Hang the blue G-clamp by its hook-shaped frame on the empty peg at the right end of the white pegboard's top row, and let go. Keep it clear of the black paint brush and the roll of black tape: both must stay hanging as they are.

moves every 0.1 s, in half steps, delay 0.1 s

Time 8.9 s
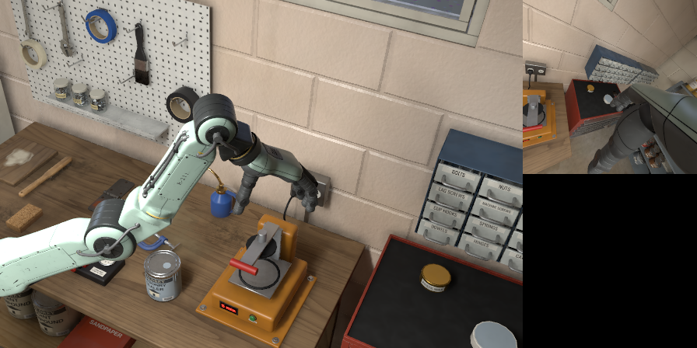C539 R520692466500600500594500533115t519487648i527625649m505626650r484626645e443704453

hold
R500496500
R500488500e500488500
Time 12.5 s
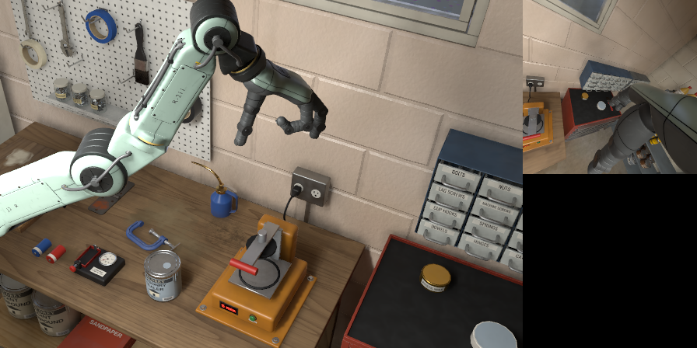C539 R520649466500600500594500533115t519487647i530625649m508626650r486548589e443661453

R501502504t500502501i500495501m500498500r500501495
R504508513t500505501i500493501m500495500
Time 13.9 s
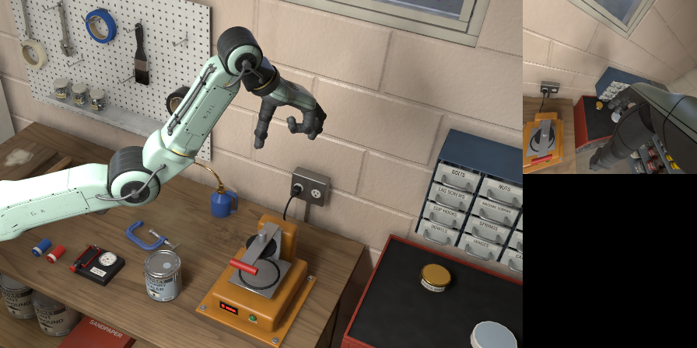C539 R526679506500600501590500544102t520495649i530617650m508616650r487548580e450690477

R489562580500494500500
R484564579501494501500
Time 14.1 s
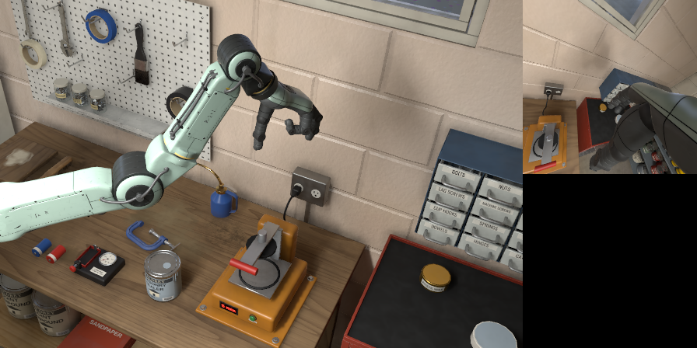C539 R526686515500600501589500546103t520495649i530617650m508617650r487548580e450697483

R482564579501494501500
R479564576500494500500
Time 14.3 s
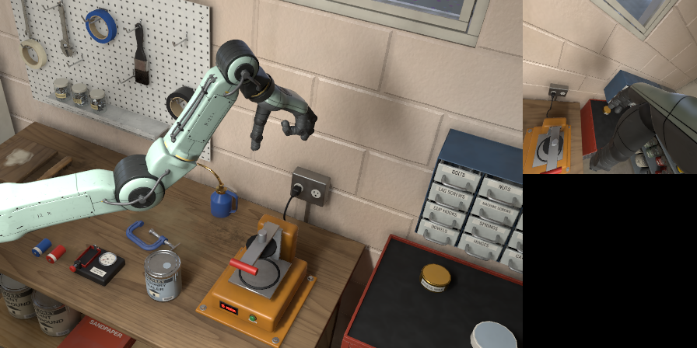C539 R524694524500600501588500548103t520495649i530617650m508617650r487548580e449703488

R475566575501494499500
R472566574501494499500
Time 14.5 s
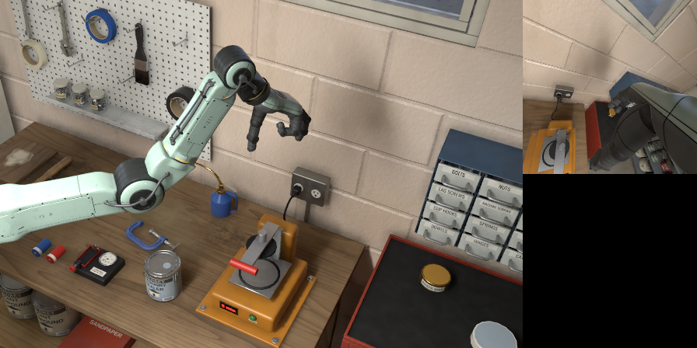C539 R522701533500600501587500550103t520495649i530617650m508617650r487548580e447710493

R469566574500494500500
R466566572500494500500
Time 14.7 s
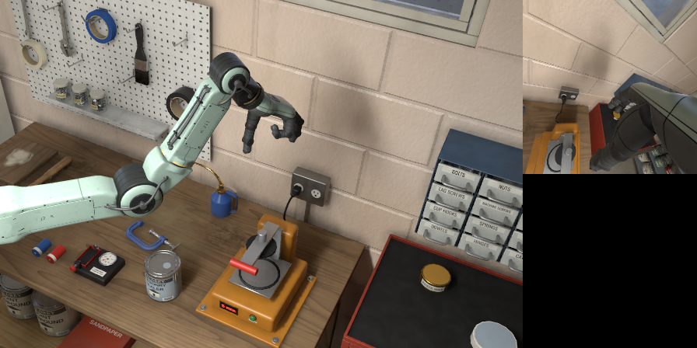C539 R519708541501600501586499552103t520495649i530617650m508617650r487548580e444717498

R462566570501492501500
R459566567501492501500
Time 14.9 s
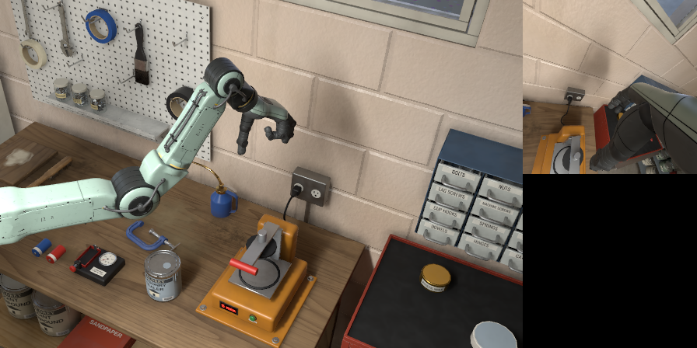C539 R515716549501600501584499554103t520495649i530617650m508617650r487548580e441724502

R456566564500494500500
R454566561500494500500
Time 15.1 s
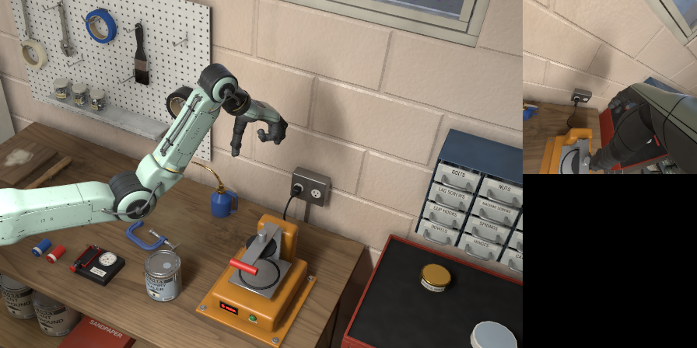C539 R510723557500600502583499556103t520495649i530617650m508617650r487548580e438730506

R451568561501494499500
R448568558501494499500
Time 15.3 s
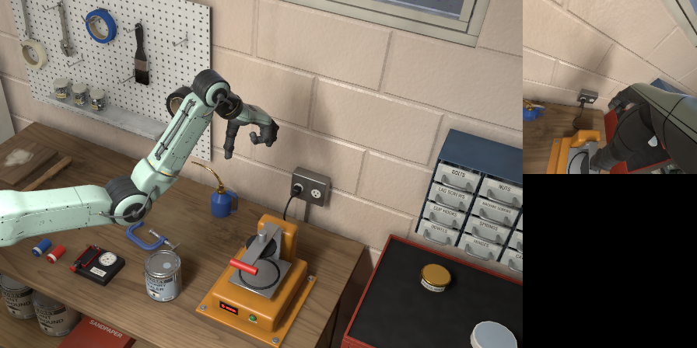C539 R505731564500600502581499558103t520495649i530617650m508617650r487548580e434737510

R445568556500494500500
R445568553500494500500
